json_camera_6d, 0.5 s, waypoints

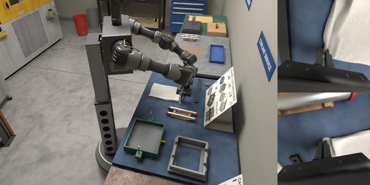R 342 66 1665, -4 77 63, -95 -21 21, 3. L 384 -27 1782, -3 77 64, -96 -21 21, 7. Base. Camera 1954, -3 -79 -62
{"right": {"position": [0.342, 0.066, 1.665], "rotation": [-0.297, 0.595, -0.747, -0.954, -0.214, 0.209], "gripper": 0.003}, "left": {"position": [0.384, -0.027, 1.782], "rotation": [-0.292, 0.603, -0.742, -0.956, -0.209, 0.206], "gripper": 0.007}, "base": [0.000, 0.000, 0.000]}

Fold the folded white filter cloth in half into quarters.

{"right": {"position": [0.331, 0.040, 1.649], "rotation": [-0.298, 0.595, -0.746, -0.954, -0.166, 0.248], "gripper": 0.000}, "left": {"position": [0.373, -0.055, 1.766], "rotation": [-0.292, 0.603, -0.742, -0.956, -0.160, 0.246], "gripper": 0.007}, "base": [0.000, 0.000, 0.001]}
